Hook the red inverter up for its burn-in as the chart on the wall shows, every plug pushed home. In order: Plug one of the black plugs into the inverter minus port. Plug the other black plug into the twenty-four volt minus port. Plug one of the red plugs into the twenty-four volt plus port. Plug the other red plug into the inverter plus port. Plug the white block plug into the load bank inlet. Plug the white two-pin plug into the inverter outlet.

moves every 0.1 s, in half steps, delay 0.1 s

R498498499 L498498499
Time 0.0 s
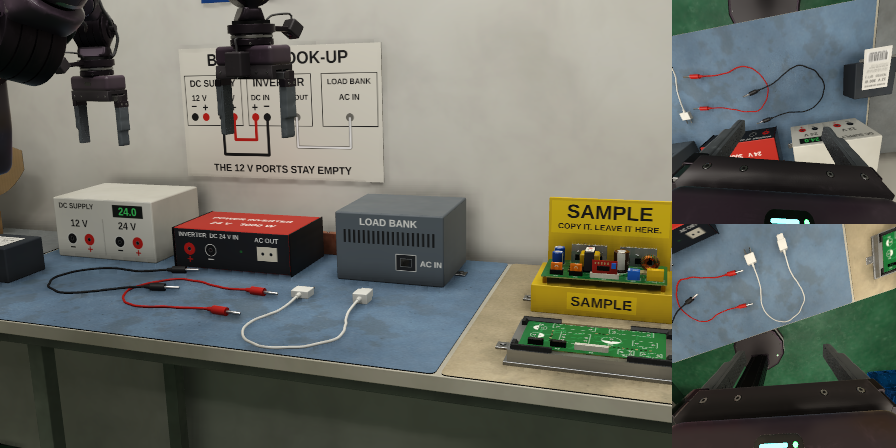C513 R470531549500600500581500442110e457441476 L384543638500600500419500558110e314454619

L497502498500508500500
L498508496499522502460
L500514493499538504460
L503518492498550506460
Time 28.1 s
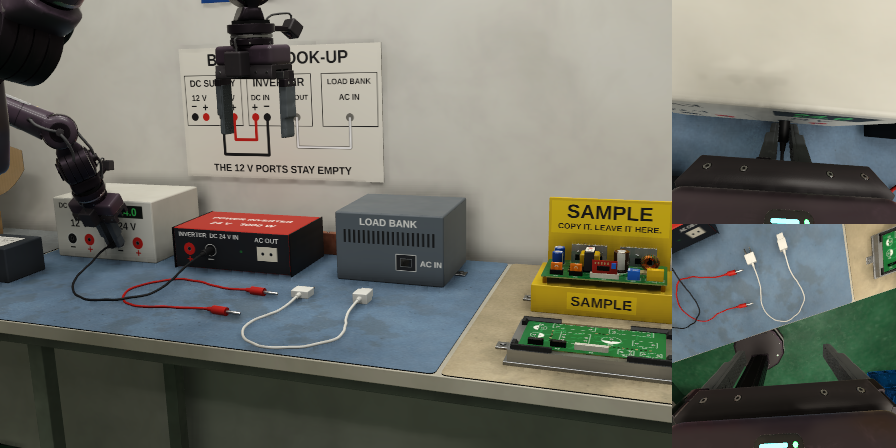C513 R470531549500600500581500442110e457441477 L374604678517588544593500463014e300503628

hold
hold
L501496506
L497496493
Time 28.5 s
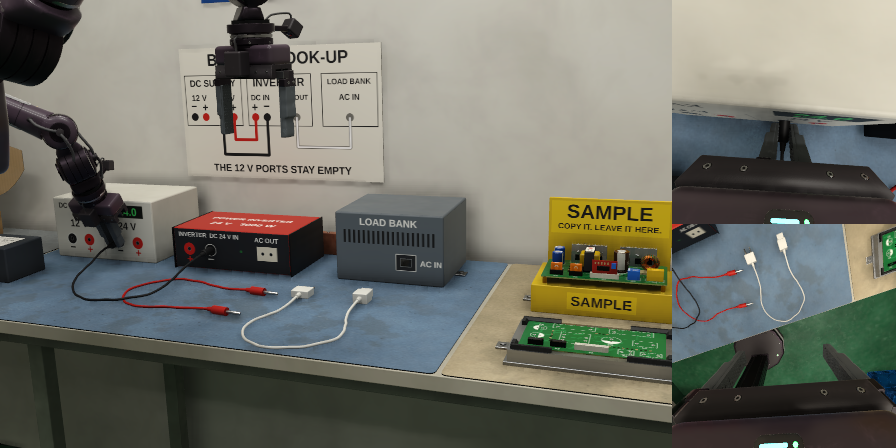C513 R470531549500600500581500442110e457441477 L374604678517588544593500463014e300503628

L497496490
hold
hold
hold
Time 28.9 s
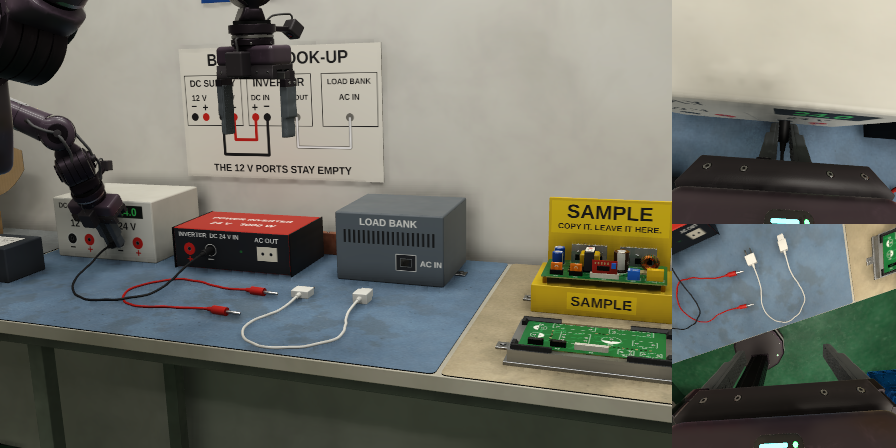C513 R470531550500600500581500442110e457441476 L374604678518587545593500463014e298503628

L497496493500500500520
hold
hold
hold
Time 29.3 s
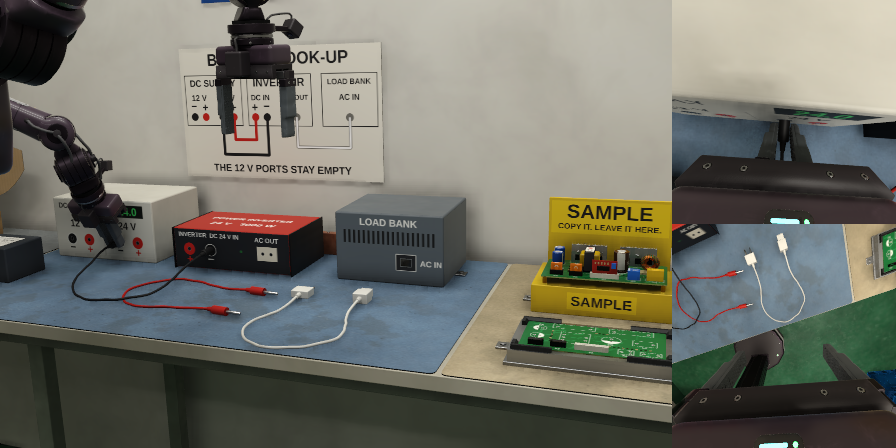C513 R470531549500600500581500442110e457441476 L374604677518587545593500463024e298503628

hold
hold
L500494497
L497466483501506498500
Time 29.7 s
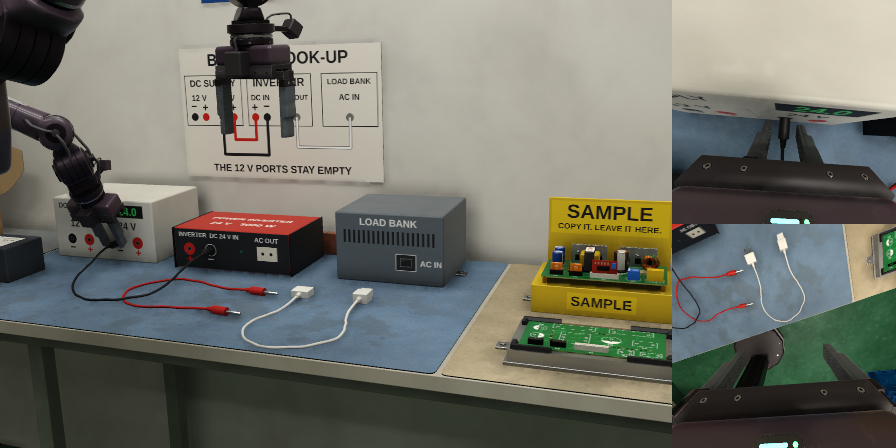C513 R470531549500600500581500442110e457441476 L373603677518587545593500464034e298503628

L499440467501514498503
L524442451500528500500
L557458440500542500509
L577478435500548500500e527492507
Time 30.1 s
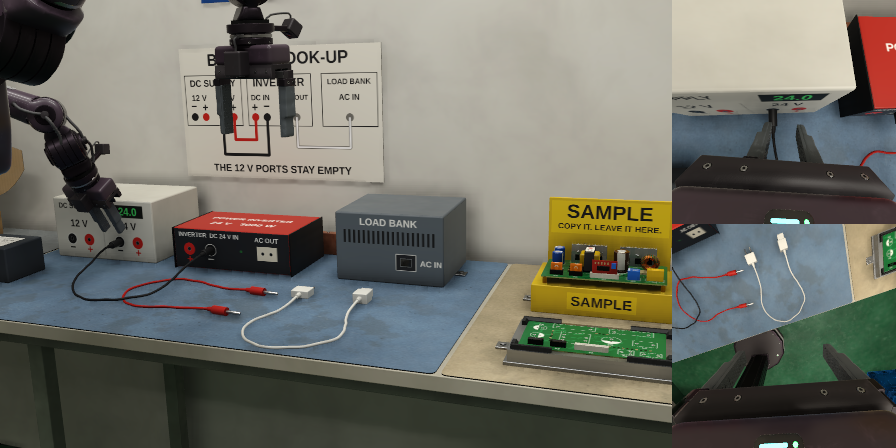C513 R469531549500600500581500442110e457441476 L377593669526587542586499449035e292499627

L589492435500550500500e544494511
L592498435500550500500e554498511
L589500435500550500500e555504509
L586500436501550498500e559502507
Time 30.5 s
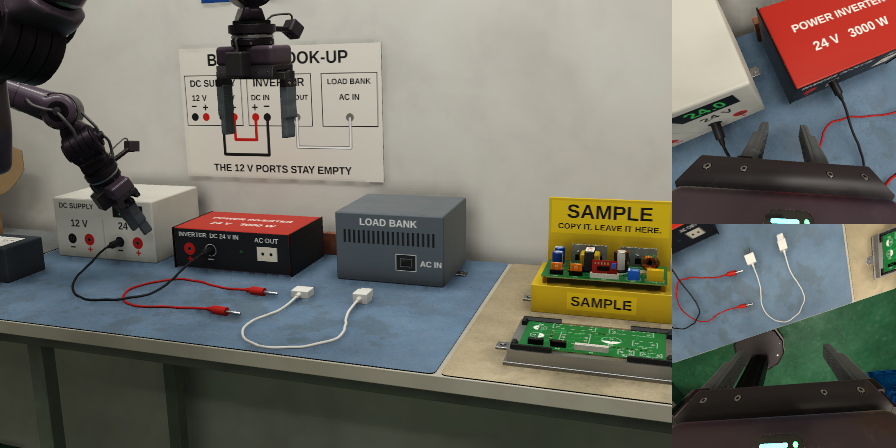C513 R470531549500600500581500442110e457441476 L397591655539587530561500420043e300497629

L586500436501550498500
L586498436500550500500
L587498434498550499500
L587500434498550499500
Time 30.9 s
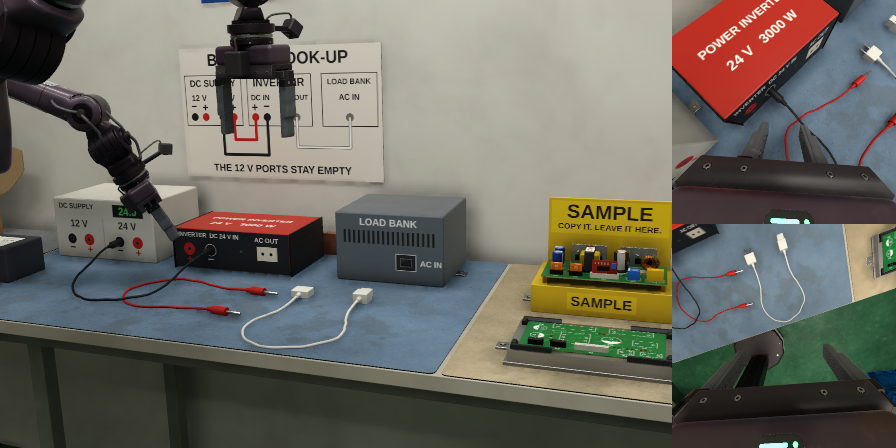C513 R470531549500600500581500442110e457441476 L417592641548587513526500403043e314498630

L585500435500548500500
L582500435501548498500
L581500437501550498500
L577502439498548499500
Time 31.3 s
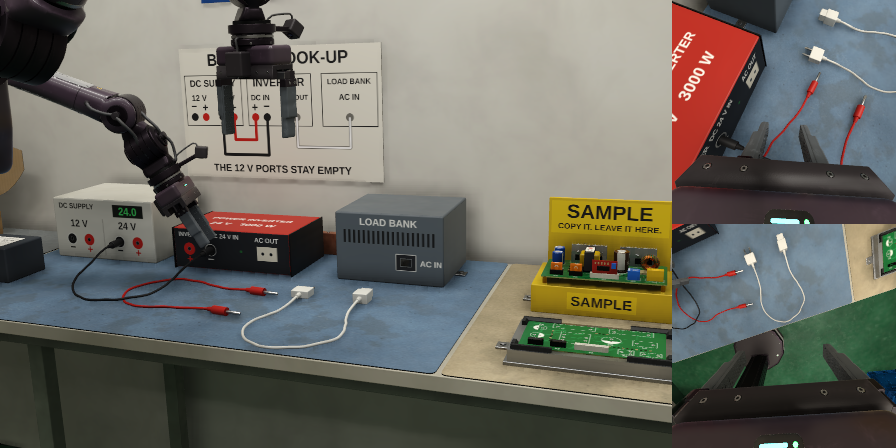C513 R470531549500600500581500442110e457441476 L436592626549587494487500401043e331499628

L571504444498544499500
L553514456501536498500
L537522468501526498500
L517522483500516500500
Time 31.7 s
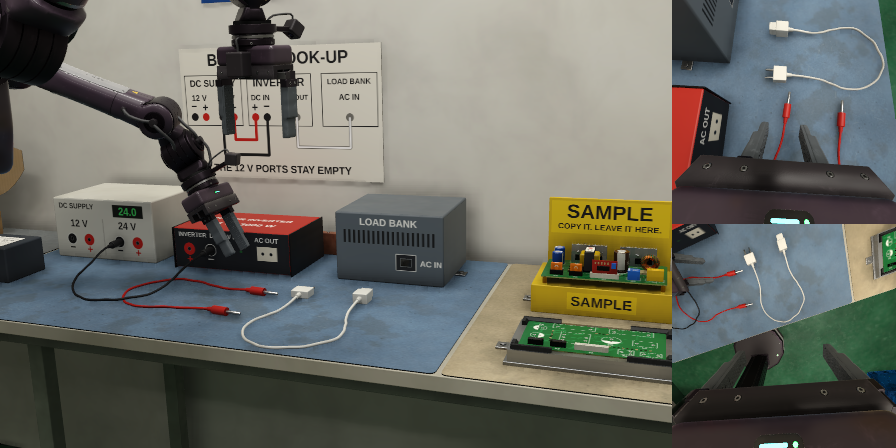C513 R470532549500600500581500442110e457441476 L451595615545587479458500409043e350500620

L502518494
L496510499501502498500
hold
hold
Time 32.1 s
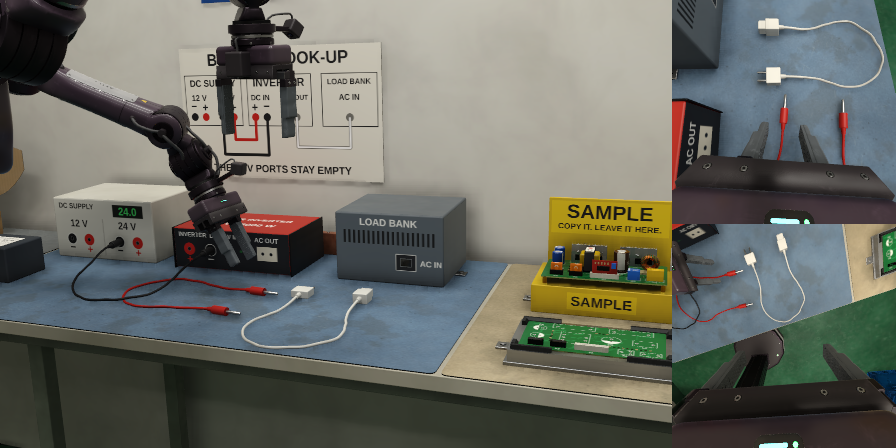C513 R470531549500600500581500442110e457441476 L453598614544587476452500412043e354503617

hold
L510516492
L519534487
L520540485
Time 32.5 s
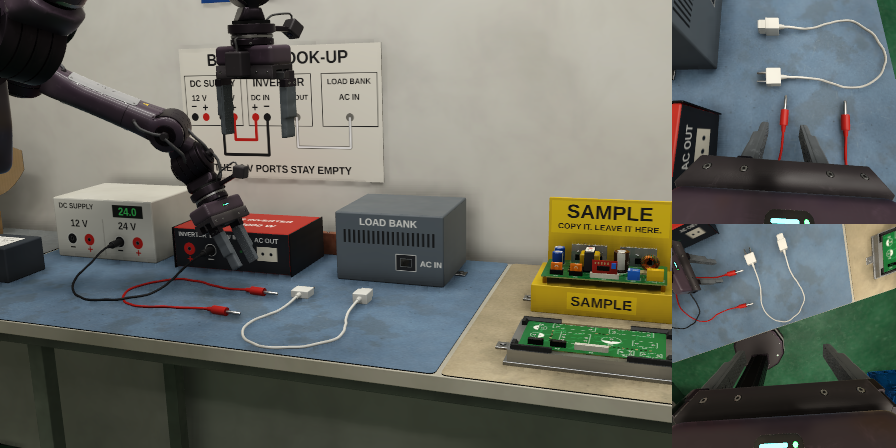C513 R470531549500600500581500442110e457441476 L454600614544587476453500412043e356504616

L518536488500498500500
L511530491
L506522495
L502520497
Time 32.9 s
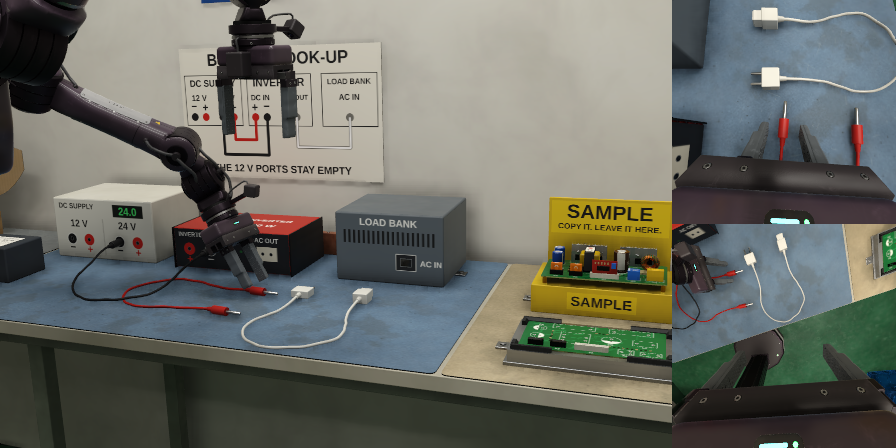C513 R470531549500600500581500442110e457441476 L459609611544587476453500412043e362511609

L501520496
L500512497
hold
hold
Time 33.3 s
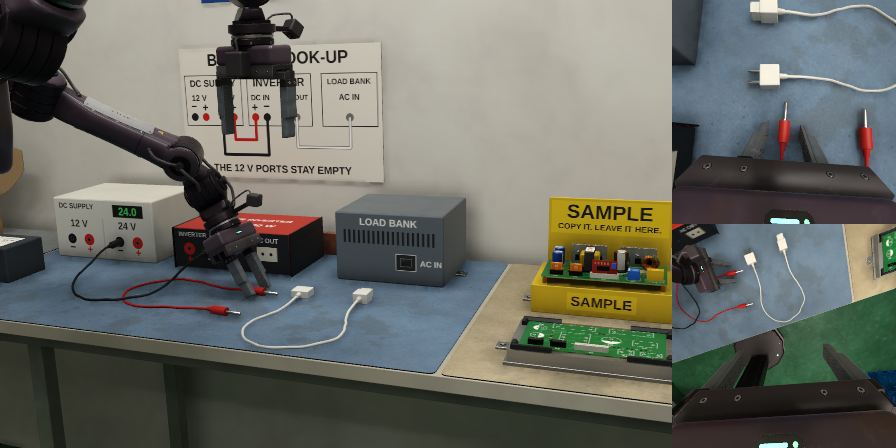C513 R470531549500600500581500442110e457441476 L460613610544587476453500412043e364514606

L494496501500500500460
L494498501500500500460
L497498500500500500460
L497498498500500500460
hold
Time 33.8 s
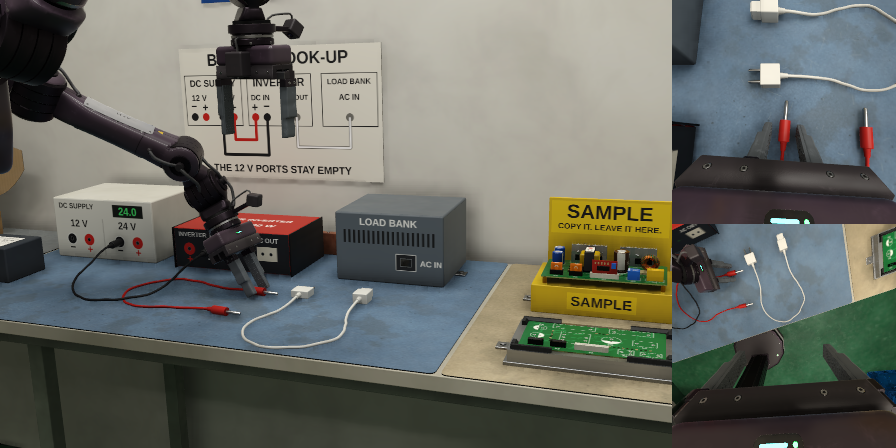C513 R470531549500600500581500442110e457441476 L460613610544587476453500412026e365514605

hold
hold
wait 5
L493496500
hold
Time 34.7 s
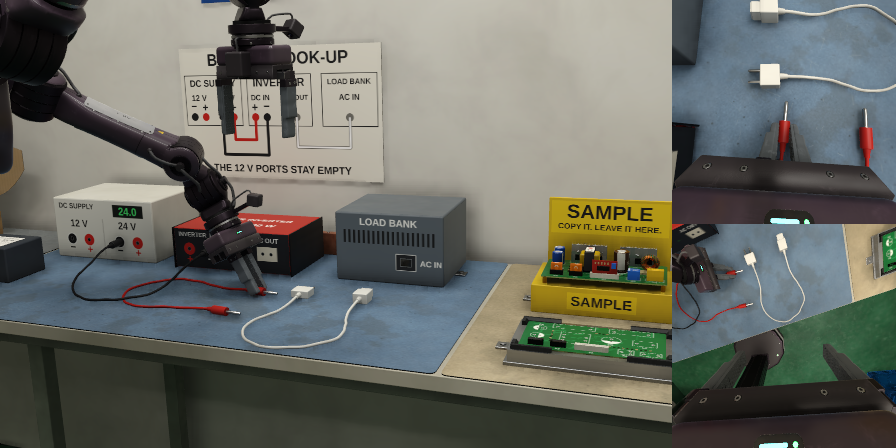C513 R470531549500600500581500442110e457441476 L460613610544587476453500412014e364514605

hold
hold
L502462490498496499500
L507426480498492499500
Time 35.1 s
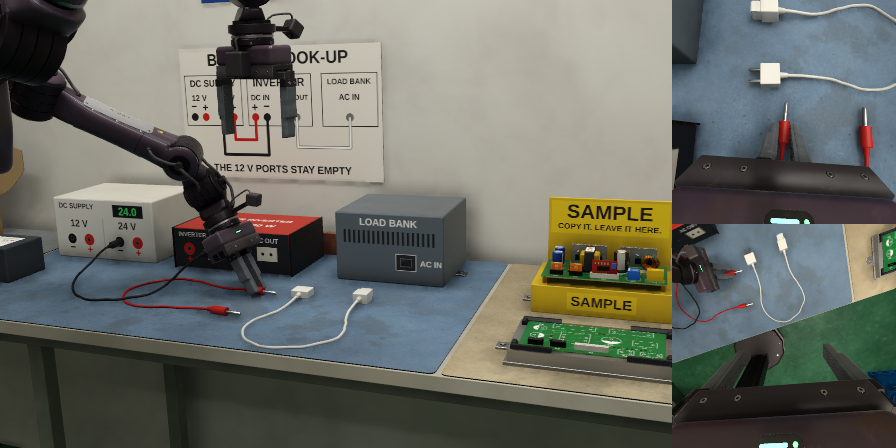C513 R470531549500600500581500442110e457441476 L459613611544587476453500412014e364514606

L508406479500490500500
L509400477500490500500
L510394475500490500500
L511394474500490500500
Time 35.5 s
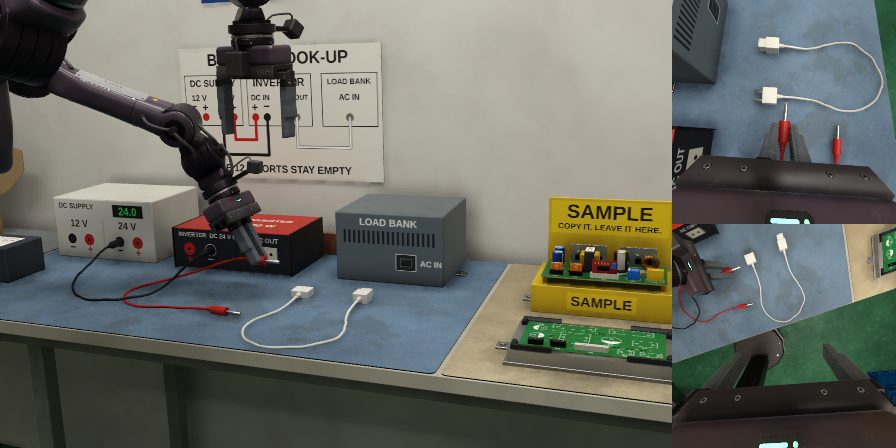C513 R470531549500600500581500442110e457441476 L462594606546586480460500408014e360503613

L510396475500490500500
L503396478500486500500
L481400485500480500500e479444512
L457412495499472502500
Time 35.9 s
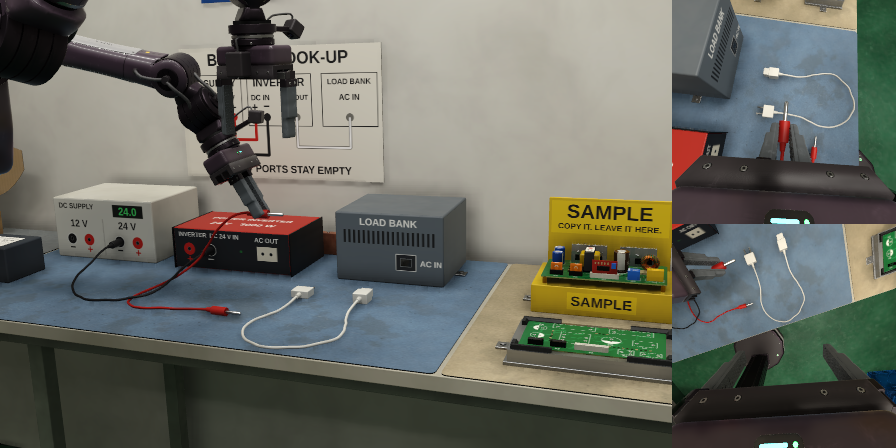C513 R470531549500600500581500442110e457441476 L464571601548586484469500405014e358490615

L427442507497464500500
L403476520500462500500
L394500529500462500500
L393510530499462502500
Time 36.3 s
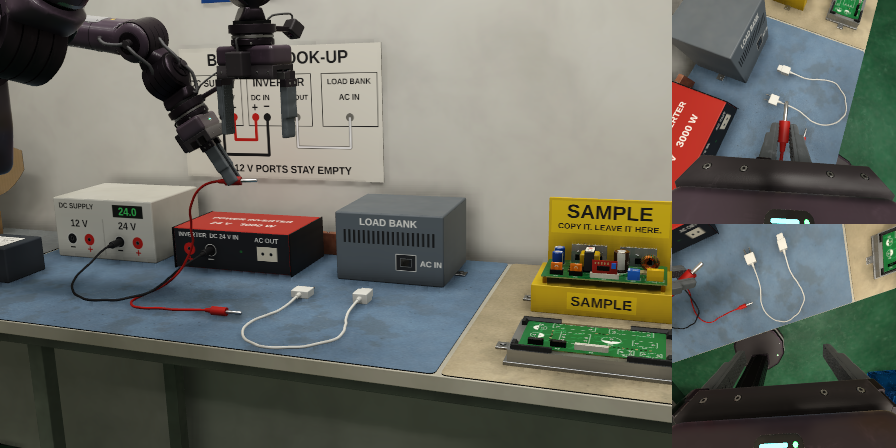C513 R470531549500600500581500442110e457441476 L450558602550586497494500400014e343483623

L393516530499462502500
L394516529500464500500
L395518531500464500500e423502512
L396522537499462502500
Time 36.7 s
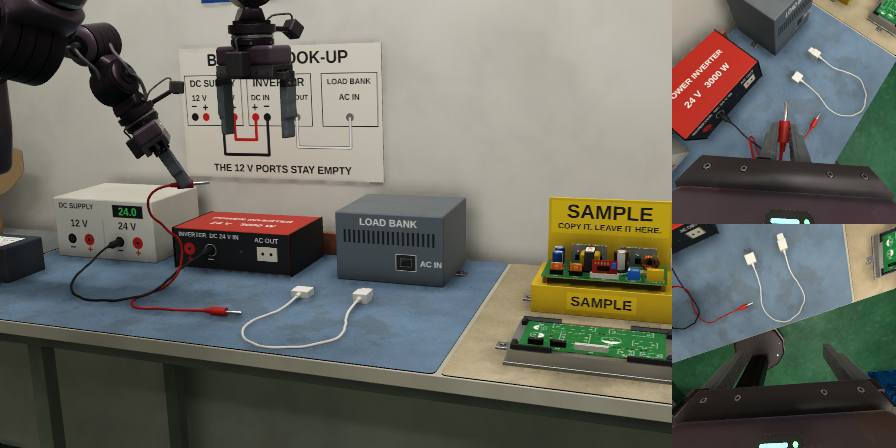C513 R470531549500600500581500442110e457441476 L427560609550586511522499403014e325484629

L402528546499460502500
L409536553500460500500
L418544562502460501500
L429552567500460503500
